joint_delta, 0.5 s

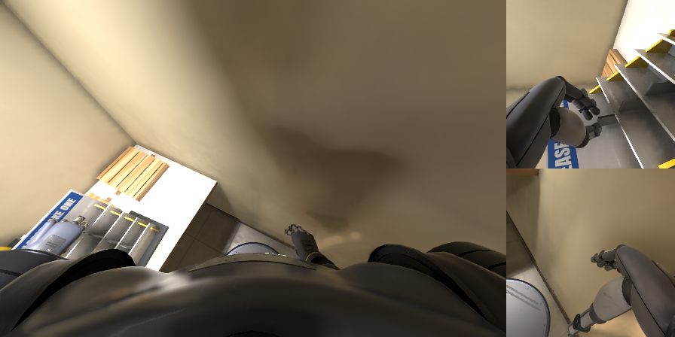R joints -57 12 -15 132 -12 -39 21, 174 -142 899, -6 11 -99, 100 8 -5, 96, tips 15 -12 123, 21 106 124, 4 106 125, -13 107 122, -28 104 102. L joints -35 -1 68 127 69 -62 -98, 217 541 1047, 34 61 -72, -89 45 -4, 10, tips 15 -33 124, 23 -58 125, 6 -58 125, -10 -42 57, -22 -41 51. Torso joints 890. Base. Camera 117 -1 1584, 50 -1 -87, -2 -100 0

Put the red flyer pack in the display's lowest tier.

R500500500500500500500500i500500500r500500500 L493499507518504493515504t500501500i501497500m500496500r500501507l501502506 B500500500
